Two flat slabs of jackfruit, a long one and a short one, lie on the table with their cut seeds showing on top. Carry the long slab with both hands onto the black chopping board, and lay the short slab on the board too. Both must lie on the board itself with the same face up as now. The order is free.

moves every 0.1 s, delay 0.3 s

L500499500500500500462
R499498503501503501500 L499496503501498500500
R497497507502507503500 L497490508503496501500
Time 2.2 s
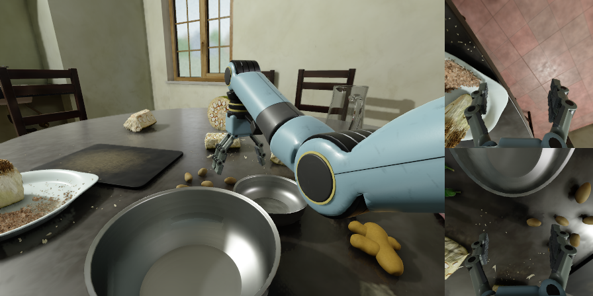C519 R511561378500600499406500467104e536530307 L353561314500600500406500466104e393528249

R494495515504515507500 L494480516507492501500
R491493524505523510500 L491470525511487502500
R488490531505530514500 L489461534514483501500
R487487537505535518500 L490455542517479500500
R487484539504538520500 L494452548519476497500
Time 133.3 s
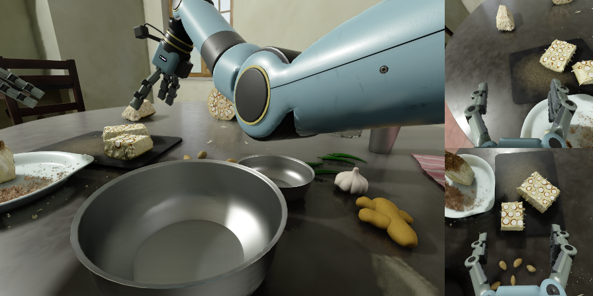C519 R455517381448585514526500596104e517506310 L376511383516564575590521463104e403496272

done
